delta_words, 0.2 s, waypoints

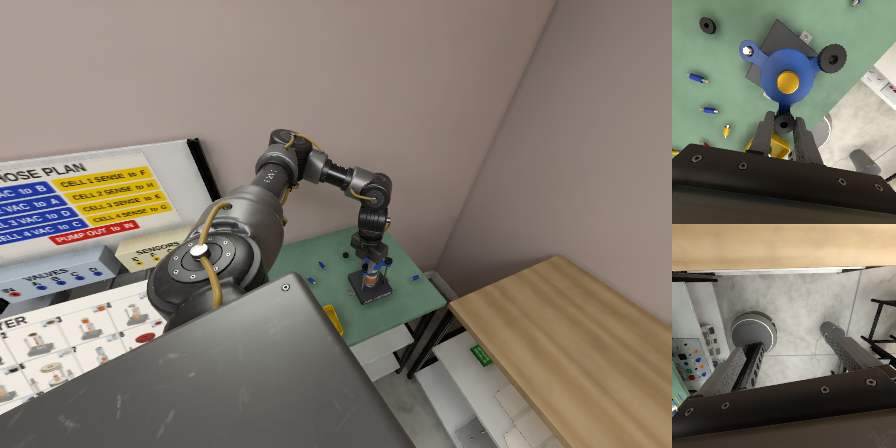R 571 313 -269, 0 100 0, 56 0 -83, 110. L 101 597 476, 0 100 0, 69 0 -72, 26. Head 56 41. Camera 1633, 0 65 76, 100 0 0

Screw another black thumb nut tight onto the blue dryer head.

R right 0 tipaway 0 L down 4 cw 13 close 26
